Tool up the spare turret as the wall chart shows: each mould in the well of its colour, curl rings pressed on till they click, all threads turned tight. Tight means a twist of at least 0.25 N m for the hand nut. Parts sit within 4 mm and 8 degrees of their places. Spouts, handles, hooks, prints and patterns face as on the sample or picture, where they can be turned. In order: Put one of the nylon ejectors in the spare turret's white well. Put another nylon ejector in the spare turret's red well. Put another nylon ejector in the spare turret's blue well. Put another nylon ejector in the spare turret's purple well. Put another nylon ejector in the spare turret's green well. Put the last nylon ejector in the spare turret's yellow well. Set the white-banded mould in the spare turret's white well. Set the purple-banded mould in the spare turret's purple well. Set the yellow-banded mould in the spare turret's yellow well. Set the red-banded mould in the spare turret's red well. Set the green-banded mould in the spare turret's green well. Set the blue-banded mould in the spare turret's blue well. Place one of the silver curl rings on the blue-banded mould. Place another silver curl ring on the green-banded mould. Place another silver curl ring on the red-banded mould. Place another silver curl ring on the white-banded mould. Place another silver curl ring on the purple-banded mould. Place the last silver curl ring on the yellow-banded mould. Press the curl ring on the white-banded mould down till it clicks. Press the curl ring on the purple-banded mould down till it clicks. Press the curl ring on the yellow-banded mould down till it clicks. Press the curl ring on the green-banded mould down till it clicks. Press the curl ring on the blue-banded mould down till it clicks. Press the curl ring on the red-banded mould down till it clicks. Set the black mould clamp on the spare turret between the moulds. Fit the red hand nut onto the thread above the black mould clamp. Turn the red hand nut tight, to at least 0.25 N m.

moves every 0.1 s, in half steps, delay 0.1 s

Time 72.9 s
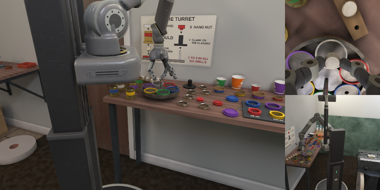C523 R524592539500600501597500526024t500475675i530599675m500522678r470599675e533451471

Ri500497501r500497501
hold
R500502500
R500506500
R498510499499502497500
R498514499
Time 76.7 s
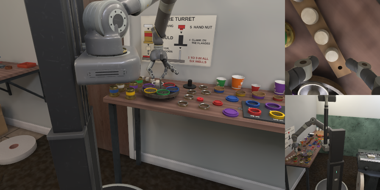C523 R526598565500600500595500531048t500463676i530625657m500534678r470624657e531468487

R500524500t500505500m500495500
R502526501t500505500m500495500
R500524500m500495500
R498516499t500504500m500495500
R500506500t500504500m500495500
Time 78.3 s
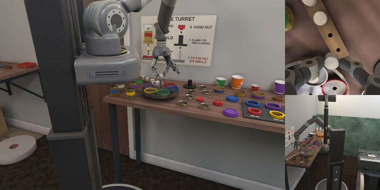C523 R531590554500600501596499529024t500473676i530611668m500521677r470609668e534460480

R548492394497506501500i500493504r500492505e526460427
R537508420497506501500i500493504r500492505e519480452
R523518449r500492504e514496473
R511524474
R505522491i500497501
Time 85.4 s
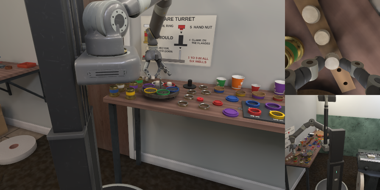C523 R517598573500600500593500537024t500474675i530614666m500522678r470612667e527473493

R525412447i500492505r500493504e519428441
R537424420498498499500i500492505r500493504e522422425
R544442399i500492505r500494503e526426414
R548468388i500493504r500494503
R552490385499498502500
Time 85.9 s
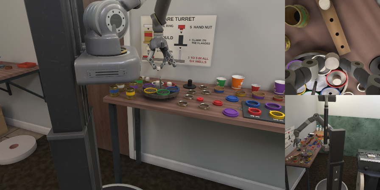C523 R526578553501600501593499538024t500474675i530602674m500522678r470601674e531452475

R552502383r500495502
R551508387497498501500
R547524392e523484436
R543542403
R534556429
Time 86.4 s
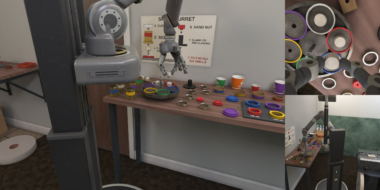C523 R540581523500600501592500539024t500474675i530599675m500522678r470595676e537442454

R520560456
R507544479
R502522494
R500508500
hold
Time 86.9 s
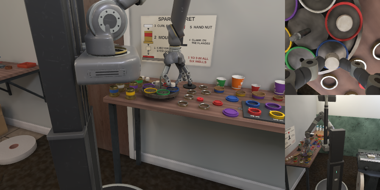C523 R544593514500600500592500539024t500474675i530599675m500522678r470595676e542446452

R500500500
hold
R500500500500498500500
R500504500
R500510500502500501500
R500516500
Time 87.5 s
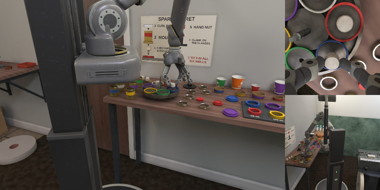C523 R544593514500600500592500540024t500474675i530599675m500522678r470595676e542446453

R501518498
R500516500
R500512500
R500506500
R500502500
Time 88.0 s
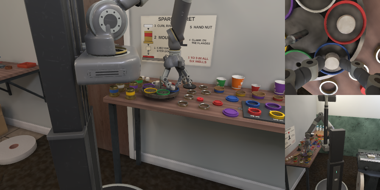C523 R544598514500600501592500540024t500474675i530599675m500522678r470595676e543449454

hold
hold
Rt500511497i500499500m500484495
R501498498t500504499m500494498
R500496500t500499500i500501500m500501500
R500494500t500498500i500501500m500502500
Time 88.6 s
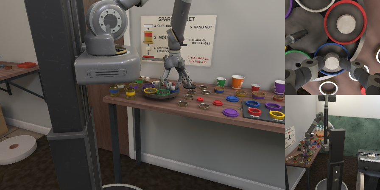C523 R544598514500600501592500540026t500474676i530598675m500523678r470595676e543449455

Rt500497500m500503500
Rt500497500
Ri500501499m500502500r500502499
Rt500499500i500513492m500502500r500515492
R500498500t500497500i500516490m500505500r500520489
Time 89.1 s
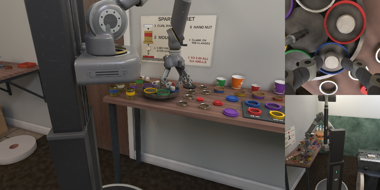C523 R544597514500600501592500540033t500470676i530599675m500526678r470596675e543448454

R500492500t500492500i500516489m500509500r500519488
R500480500t500492500i500514490m500508500r500515489
R499452502i500510492r500510492e490476473
R495426507i500507494r500506495e482464466
R486414527r500503497e471460479
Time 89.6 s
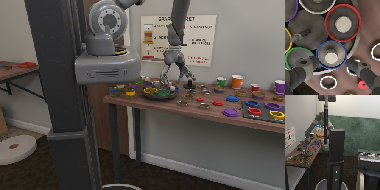C523 R544589515500600501592500540050t500462676i530622659m500535678r470622659e542445451

R471418551e468470501
R456438582e474490531
R447462602e481510559
R441486611e483528577
R439506612500502500500e484540586
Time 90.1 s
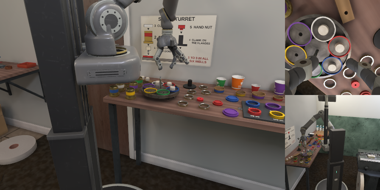C523 R533572534500600501592500540051t500462676i530624657m500536678r470624657e534440455

R439528612e484554594
R439548612e481570601
R441570611e474582603
R442580609e466590601
R448580598501502498500e462592588
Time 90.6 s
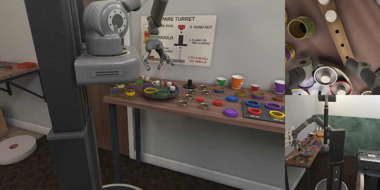C523 R517585565499600499592501539051t500462676i530624657m500536678r470624657e529457482

R457570580e464584570
R474546550
R489524524
R499508508
hold
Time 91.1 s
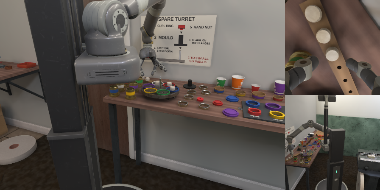C523 R508598581500600499592500538051t500462676i530624657m500536678r470624657e521476499

hold
hold
hold
hold
R500508500t500505500m500495500
R500516500
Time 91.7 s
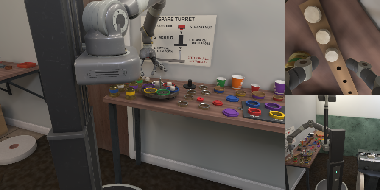C523 R508598581500600500592500538051t500462676i530624657m500536678r470624657e521476498

R501524498t500505500m500495500
R501528498t500505500m500495500
R500524500t500505500m500495500
R500514500t500505500m500495500
R501508498t500505500m500495500
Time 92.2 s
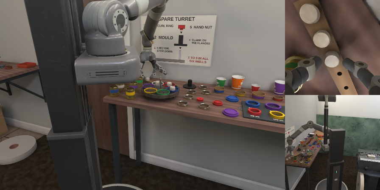C523 R508604581500600500593500538036t500469676i530624657m500528678r470624657e521480500

R501502498t500505500m500495500
Rt500505500m500495500
Rt500502500m500496499
R500498500t500506498i500496504m500488496r500495504
R500490500t500512496i500493506m500480492r500493506
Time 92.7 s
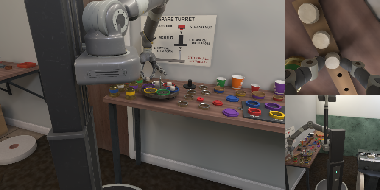C523 R508605581500600500593500538027t500473676i530624657m500524679r470624657e521480500

R501476498t500514495i500493506m500478491r500492506
R502446494t500515495i500492506m500478492r500492506
R501424485500498500500i500492506m500478492r500492506
R502428458500492500500i500492506r500492505
R501448426500486500500i500492505r500492505e528432446
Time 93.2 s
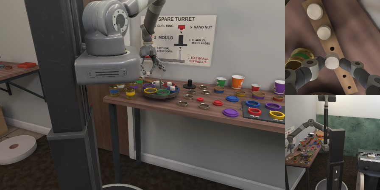C523 R509593578500600500592500539025t500474676i530613666m500522678r470612666e521472497

R503474395500482500500i500492505r500492505
R504492376499478502500i500493504r500492505
R503500367497476501500i500493504r500492504
R501502367497476501500r500492504
R501508379497478501500i500496502r500494503e518458438
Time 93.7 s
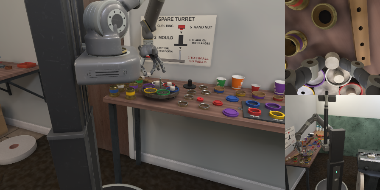C523 R509588547500600501582499557025t500474676i530602673m500522678r470600674e528453479

R502516399497482501500e516476455
R503524433497488501500i500497501r500498501e510490478
R501524466e506502496
R500514489498498499500i500497501e506506502
Re501502503
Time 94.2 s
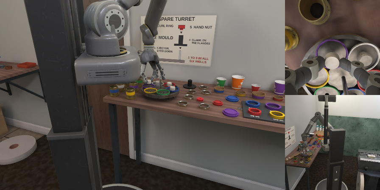C523 R510593527500600500575500566024t500474676i530597675m500522678r470595676e531446469

hold
hold
R498504499
R498510499
R500516500
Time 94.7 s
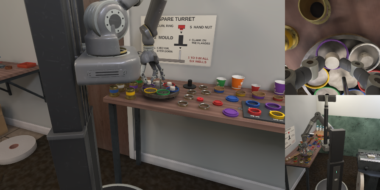C523 R509593527500600500575500566024t500474676i530595676m500522678r470595676e531447470

R499518502
R499516502
R500512500
R501508498
hold
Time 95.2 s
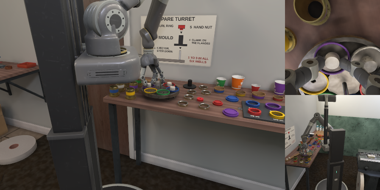C523 R509598528500600500575500566024t500474676i530595676m500522678r470595676e531449472

hold
hold
Rt500508498m500489497
R500498500t500501500m500499500
R500496500t500498500m500501500
R500494500t500497500m500502500
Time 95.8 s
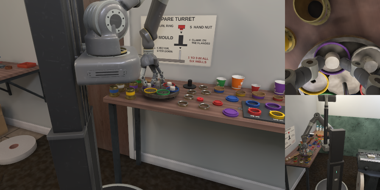C523 R509598528500600500575500566027t500473676i530595676m500524679r470595676e531449472

Rt500496499m500503499
hold
Rt500499500i500508496m500503500r500508496
Rt500499500i500510495r500510495
R500498500t500495500i500513493m500505500r500513493
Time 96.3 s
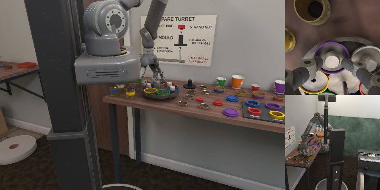C523 R509597528500600500575500566034t500470675i530599674m500527678r470599674e531449472

R498490506500502500500t500490501i500515491m500509500r500515491
R497480516500504500500t500489501i500515489r500515490
R493468544502510501500t500494500i500512491r500513490
R489464573500516500500t500498500i500508493r500509493
R485476596500522500500t500501500i500505496
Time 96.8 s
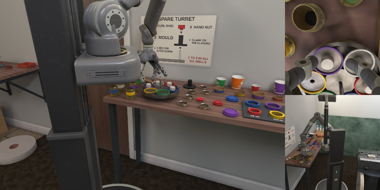C523 R508592535500600501579500562052t500461676i530620661m500536678r470620661e530448472

R481492614500526500500i500503497r500503497e484544558
R481500619500528500500
R481502620502530501500i500501499
R479504620503530499500
R481510614501528498500
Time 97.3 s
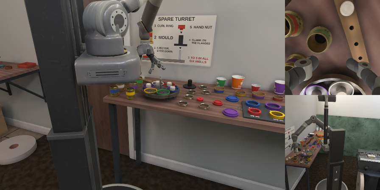C523 R503590566499600499592501539051t500462676i530624657m500536678r470624657e524459488

R483526602503524499500
R488540583503520499500e469576551
R492534552503512499500
R498522525
R499510508503502499500
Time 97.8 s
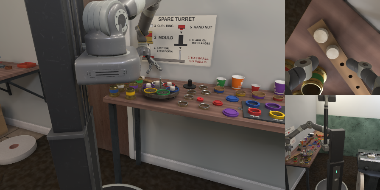C523 R499598588500600499598500522051t500462676i530625657m500536678r470624657e514478503

hold
hold
hold
hold
hold
R501508498t500505500m500495500
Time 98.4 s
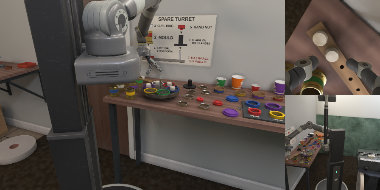C523 R499598588500600500598500521051t500462676i530625657m500536678r470624657e513480504

R503516499
R503524499t500505500m500495500
R502528501t500505500m500495500
R500522500t500505500m500495500
R498514499t500505500m500495500
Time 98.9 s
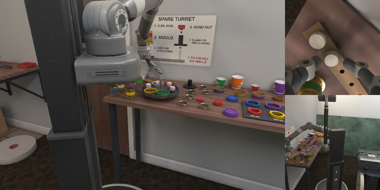C523 R500604588500600500598500521038t500468676i530625657m500530678r470624657e513483505

R500506500t500505500m500495500
R500502500t500505500m500495500
Rt500505500m500495500
Rt500501500m500499500
R500498500t500505498i500498502m500492497r500498502
R500490500t500510496i500493506m500483494r500494505
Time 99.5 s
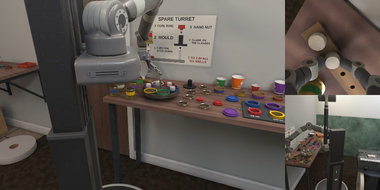C523 R500605588500600500598500521028t500473676i530624657m500524678r470624657e513484505

R501476498t500514494i500493506m500478491r500493506
R504448495t500514495i500492506r500492506
R507422487i500492506m500478492r500492506
R513406464500502500500i500492506r500492506
R523404436i500492505r500492505e532406439
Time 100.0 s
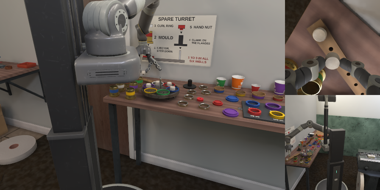C523 R501592586500600500598500521024t500475675i530613666m500523678r470614665e514476502

R534412406499504502500i500492505r500492505e541400419
R540424383497506501500i500492505r500492505e538398405
R542452375497508501500i500492505r500492505e534414406
R543480373497508501500i500493504r500492504e528430410
R543496373497506501500e522442414
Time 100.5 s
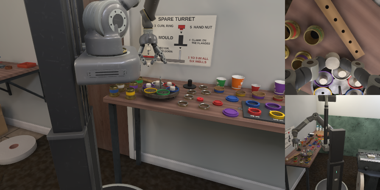C523 R510573558500600501599499516024t500475675i530601674m500523678r470602673e523449480

R543500373497506501500r500495502e517448417
R541500372497506501500e511454417
R542502375497506501500e505458419
R542508377497506501500e502464424
R540518381498506499500e503472433
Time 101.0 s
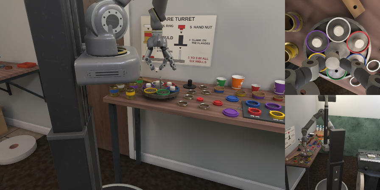C523 R522573524500600501599500510024t500475675i530598675m500523678r470596676e526434456

R534540399498506499500e512492462
R526562422e522512493
R515574457497502501500e526528522
R506570483e523534538
R501548496
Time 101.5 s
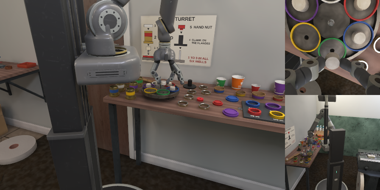C523 R529588503499600500600501507024t500475675i530598675m500523678r470596676e531434448

R500524500
R500508500
hold
hold
hold
hold
